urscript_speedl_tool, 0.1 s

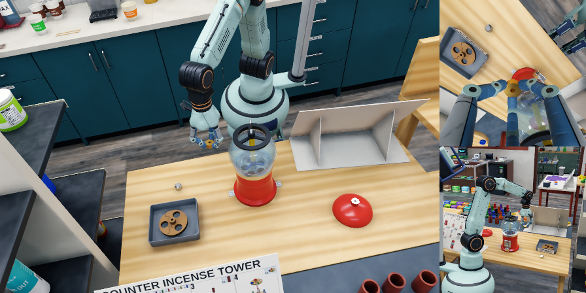R -117 695 721, 0 100 0, 94 0 35, 22, tips 0 -20 146, 16 10 146, -16 9 146. Base. Camera 939, -8 70 71, 99 12 0

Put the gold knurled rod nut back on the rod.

speedl(in_tool([-0.054, 0.081, -0.176, 0.03, 0.00, -0.69]), a=5)
rq_move(242)
set_thumb([0.000, 0.000, 0.000])
set_index([0.000, 0.000, 0.000])
set_middle([0.000, 0.000, 0.000])
set_base([0.000, 0.000, 0.00])
